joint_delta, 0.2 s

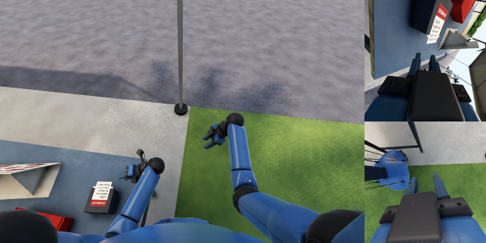R joints 2 15 84 28 -99 -88, 527 -130 952, 0 46 -89, 100 0 0, 42. L joints -20 -7 91 -50 -103 -157, 361 291 910, -1 80 -60, -10 60 80, 25. Torso joints 814. Base. Head 0 54. Camera 103 0 1731, 59 0 -81, 0 -100 0

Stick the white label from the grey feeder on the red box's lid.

L507482486455524453500 B500500500 E501500
